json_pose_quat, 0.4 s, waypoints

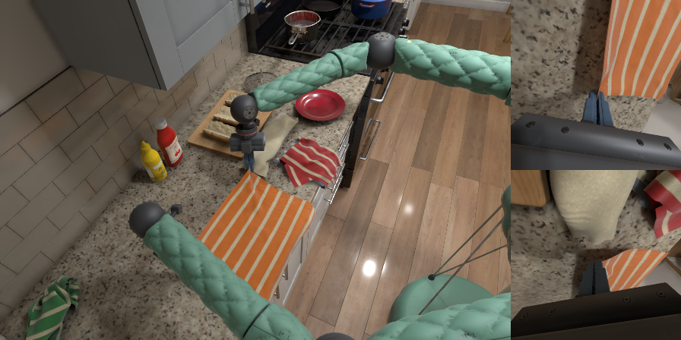R 925 -14 511, -12 33 -94, -96 -27 3, 2. L 982 357 512, -18 -3 -98, -97 14 18, 2. Base. Camera 594 642 1366, 28 -58 -76, -94 -34 -8
{"right": {"position": [0.925, -0.014, 0.511], "rotation": [0.095, -0.781, 0.599, 0.150], "gripper": 0.002}, "left": {"position": [0.982, 0.357, 0.512], "rotation": [0.078, 0.654, -0.751, -0.051], "gripper": 0.002}, "base": [0.000, 0.000, 0.000]}

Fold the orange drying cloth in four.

{"right": {"position": [0.925, -0.014, 0.512], "rotation": [0.095, -0.781, 0.599, 0.149], "gripper": 0.000}, "left": {"gripper": 0.000}}
